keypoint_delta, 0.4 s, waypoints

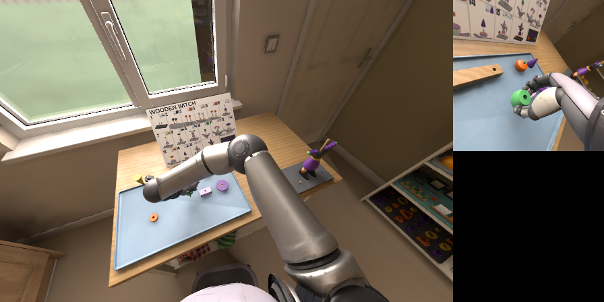R -157 582 296, -8 99 8, 72 0 69, 31, tips 13 16 105, 20 60 105, 6 59 105, -8 34 50. Base. Head -7 49. Camera 658, 0 75 66, 100 0 0

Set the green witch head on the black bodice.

R596442520511500510489500490t501511498i499495499m499496499r500501498 B500500500
